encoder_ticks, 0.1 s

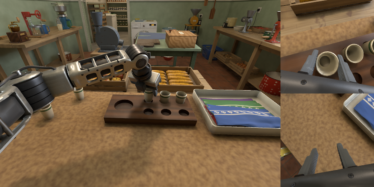R joints 93 78 -73 117 113 -86 -31, 376 -265 934, 12 40 -91, 95 -30 0, 46. L joints 83 28 -77 80 65 -74 36, 618 112 852, 48 -13 -87, -26 -97 0, 44. Torso joints 272. Base. Head 15 33. Camera 126 23 1165, 81 22 -54, 26 -97 0
3105,2941,1214,3379,3333,1070,1695,46,2988,2371,1172,2955,2785,1211,2461,44,272,0,0,2048,2219,2423

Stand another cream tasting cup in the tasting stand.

3105,2941,1214,3379,3333,1070,1695,46,2981,2371,1170,2956,2780,1218,2462,40,272,0,0,2048,2219,2423
